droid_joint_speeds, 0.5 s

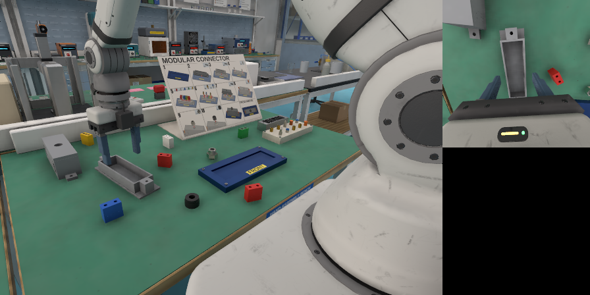R joints -11 41 104 0 35 0, 584 96 71, 0 0 -100, 18 -98 0, 69. Torso joints 529. Base. Camera 26 275 346, 67 -61 -42, -66 -75 4

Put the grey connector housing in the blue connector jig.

[0.00, 0.01, 0.02, 0.00, -0.03, 0.00, 0.37, 0.000, 0.000, 0.000, 0.000]
